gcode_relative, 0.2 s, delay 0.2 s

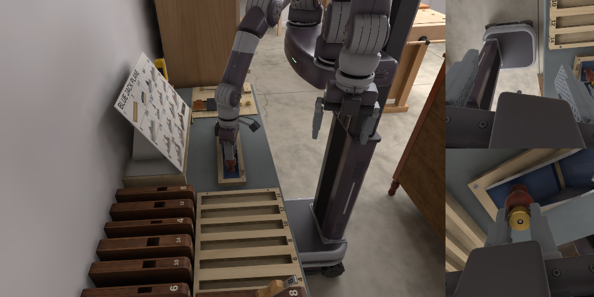R 375 204 89, 0 0 -100, -26 -97 0, 25. L 131 444 322, 0 -1 -100, 96 -28 1, 94. Base. Camera 400 971 716, 0 -79 -62, -100 4 -5

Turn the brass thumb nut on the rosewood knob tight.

T1 G91 G1 X0.0 Y0.0 Z0.0 A0.0 B0.0 C0.0 S38.4
